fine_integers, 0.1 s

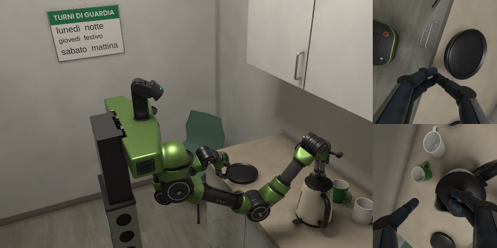R 765 -259 1158, 36 7 -93, -79 -51 -34, 63, tips 0 -40 145, 12 39 147, -12 40 146. L 456 81 989, 32 12 -94, 91 23 34, 0, tips 0 5 144, 12 -3 146, -12 -3 146. Camera -196 -1128 2007, 31 83 -46, 93 -37 -5
76529,-25922,115781,-25069,14035,-4118,6275,0,-4033,14536,1151,3944,14652,-1152,3960,14648,45629,8091,98944,17911,23179,4428,0,0,478,14412,1152,-345,14610,-1151,-345,14610

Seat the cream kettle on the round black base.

73552,-29227,116538,-24990,12947,-6515,6326,0,-4038,14537,1152,3934,14654,-1152,3934,14654,45583,8057,98976,17909,23175,4438,17,0,433,14396,1152,-265,14521,-1151,-265,14521
